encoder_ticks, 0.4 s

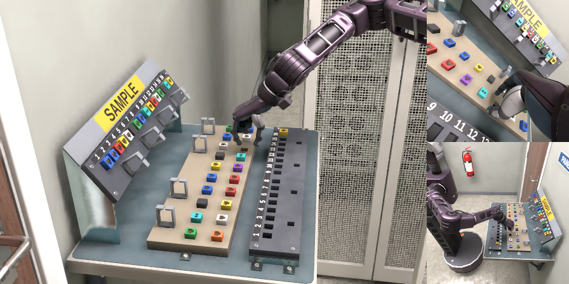R joints 100 51 -118 104 54 -49 69, 553 -202 56, 0 0 -100, 100 3 0, 16, tips 13 19 105, 12 59 105, 6 37 63, -8 34 56, -18 33 50. Torso joints 655. Base. Camera 380 789 597, 22 -85 -47, -97 -23 -5
3189,2633,700,3236,2665,1487,2837,16,13,19,105,12,59,105,6,37,63,-8,34,56,-18,33,50,655,0,0,2048

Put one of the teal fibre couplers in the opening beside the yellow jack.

3168,2585,716,3210,2656,1478,2864,16,13,19,105,12,59,105,6,37,63,-8,34,56,-18,32,50,655,0,0,2048
